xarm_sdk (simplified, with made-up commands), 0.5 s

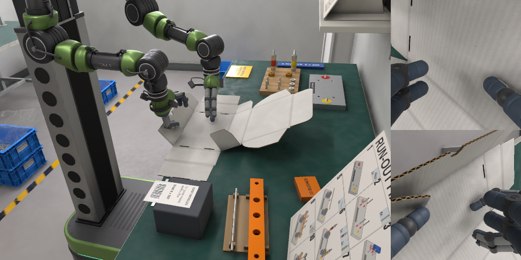R 390 -116 881, 13 70 -71, 13 69 71, 54, tips 0 -35 145, 12 36 146, -12 36 146. L 480 -36 842, 14 -65 -74, -15 73 -67, 55, tips 0 37 146, 12 -35 147, -12 -35 147. Base. Camera 780 -1059 1417, -29 81 -51, 95 30 -7
right.set_servo_cartesian([390.0, -116.4, 881.4, 134.9, 0.0, 169.2])
right.set_gripper_position(362)
right.move_thumb(0.0, -35.2, 145.4)
right.move_index(11.5, 35.5, 146.1)
right.move_middle(-11.5, 35.5, 146.1)
left.set_servo_cartesian([479.7, -36.1, 842.0, -138.1, 0.2, -167.9])
left.set_gripper_position(371)
left.move_thumb(0.0, 36.8, 145.7)
left.move_index(11.5, -35.4, 146.9)
left.move_middle(-11.5, -35.4, 146.9)
base.move(0.0, 0.0, 0.0)

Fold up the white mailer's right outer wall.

right.set_servo_cartesian([419.5, -179.7, 898.4, 134.8, -0.1, 169.2])
right.set_gripper_position(370)
right.move_thumb(0.0, -35.8, 145.3)
right.move_index(11.5, 35.8, 146.2)
right.move_middle(-11.5, 35.8, 146.2)
left.set_servo_cartesian([476.8, -34.1, 832.6, -138.2, -0.1, -167.9])
left.set_gripper_position(541)
left.move_thumb(0.0, 61.8, 144.7)
left.move_index(11.5, -35.1, 147.0)
left.move_middle(-11.5, -35.1, 147.0)
base.move(0.0, -0.1, 0.0)
